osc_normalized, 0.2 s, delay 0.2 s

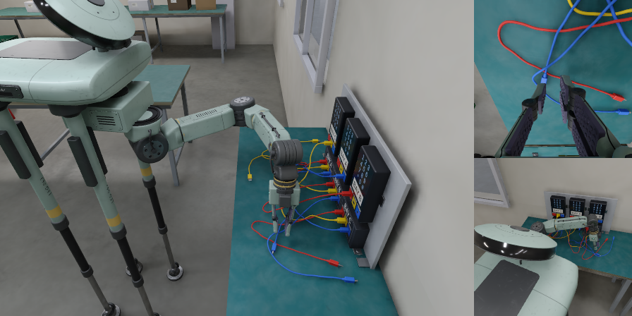R 691 -159 76, 2 -21 -98, 100 10 0, 21. Base. Camera 673 -767 777, -15 79 -59, 99 17 -2

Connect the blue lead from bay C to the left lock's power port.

[-0.009, -0.003, -0.023, 0.001, -0.001, -0.044, 0.65, 0.000, 0.000, 0.000]
